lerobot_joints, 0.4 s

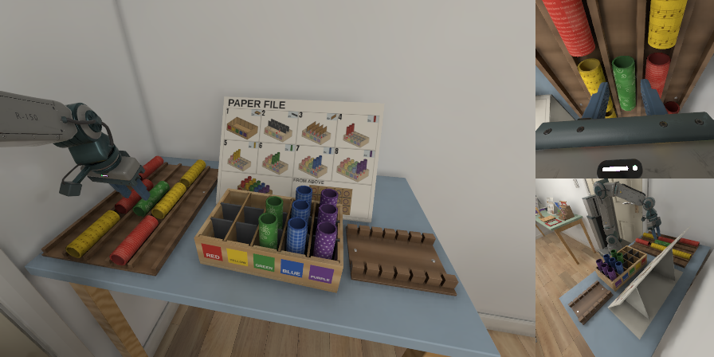R joints -46 -3 -22 115 -10 48 23, 467 152 68, 35 4 -93, -12 99 0, 44. Torso joints 231. Camera 94 -320 427, 80 26 -54, 30 -95 -1
{"j1.pos": -46.2, "j2.pos": -2.8, "j3.pos": -22.0, "j4.pos": 115.2, "j5.pos": -9.7, "j6.pos": 47.7, "j7.pos": 22.8, "grip.pos": 40, "t1.pos": 230.6}

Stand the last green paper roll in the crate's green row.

{"j1.pos": -46.1, "j2.pos": -2.3, "j3.pos": -22.1, "j4.pos": 115.5, "j5.pos": -9.4, "j6.pos": 46.9, "j7.pos": 22.4, "grip.pos": 40, "t1.pos": 230.6}
